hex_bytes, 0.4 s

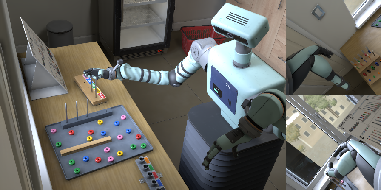R -196 929 1299, -40 -16 -90, -91 0 41, 10, tips 15 23 91, 14 56 92, 5 36 63. L 259 711 632, 0 100 0, 92 0 39, 81, tips 13 10 103, 18 -89 104, 3 -90 105. Base. Camera 1137, 4 62 79, 100 -6 0

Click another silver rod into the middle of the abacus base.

53D72D8B876F7CA7F8DFF8008008008008008008008008007F87FE804800800800000800800800800800800800800800800800800
